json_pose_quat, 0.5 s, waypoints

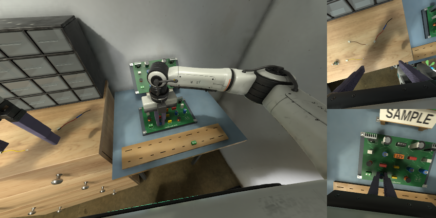R 445 -38 888, 0 0 -100, 13 -99 0, 14. L 330 350 1036, 0 0 -100, 0 -100 0, 128. Base. Head -8 49. Camera 147 -11 1330, 65 -9 -75, -14 -99 0
{"right": {"position": [0.445, -0.038, 0.888], "rotation": [0.001, 0.998, 0.063, 0.000], "gripper": 0.014}, "left": {"position": [0.330, 0.350, 1.036], "rotation": [0.001, -1.000, 0.001, 0.000], "gripper": 0.128}, "base": [0.000, 0.000, 0.000], "head": [-0.140, 0.854]}

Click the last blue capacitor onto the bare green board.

{"right": {"position": [0.445, -0.038, 0.891], "gripper": 0.025}}
